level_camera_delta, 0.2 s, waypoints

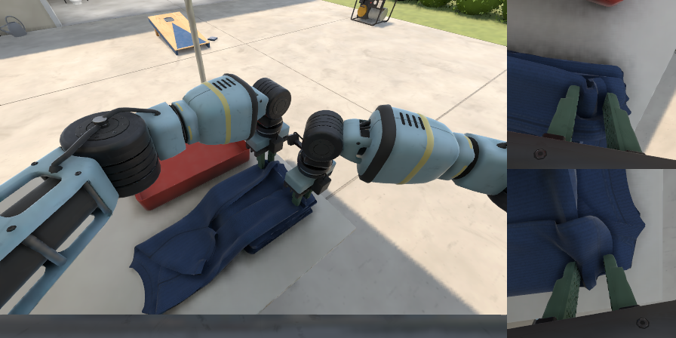R 125 449 281, -1 100 0, 80 0 60, 27. L 38 449 406, 1 100 1, 80 -1 60, 27. Base. Head 0 50. Camera 531, 0 77 64, 100 0 0

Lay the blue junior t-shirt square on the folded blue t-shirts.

R502501501500500499504 L502502501500500500504 B500500500
